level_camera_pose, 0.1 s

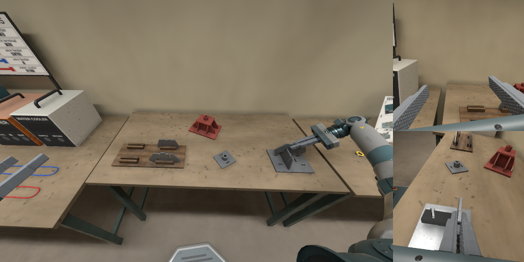R 518 544 463, -80 60 3, 3 -1 100, 6. L -524 338 232, 11 7 99, 97 -23 -9, 128. Base. Camera 638, 0 68 73, 100 0 0
R629636366420560503503499600006 L369585308511507599597477491128 B500500500

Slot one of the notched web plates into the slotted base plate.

R629641366421562503504500600000
